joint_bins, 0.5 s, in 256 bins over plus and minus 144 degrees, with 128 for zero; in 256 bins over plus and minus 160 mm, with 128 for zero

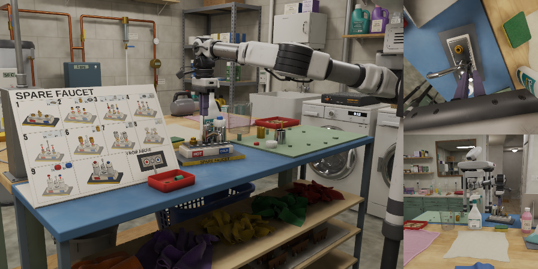R joints -78 102 88 75 79 96 101, 705 386 1021, 0 0 -100, 99 -15 0, 11. Torso joints 650. Base. Camera -339 1082 1208, 82 -54 -21, -55 -84 1

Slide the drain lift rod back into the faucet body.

128 127 129 129 129 127 128 0 128 128 128 128
